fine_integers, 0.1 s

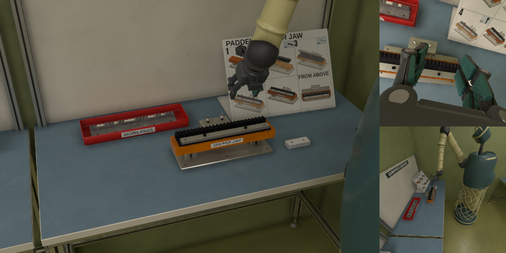R 625 -346 240, 43 -43 -80, -70 -71 0, 60. Camera 49 793 936, 47 -69 -55, -83 -56 -1
62505,-34599,24002,25587,-10486,8569,5976

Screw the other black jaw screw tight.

62569,-34549,24527,26001,-9256,9299,5976
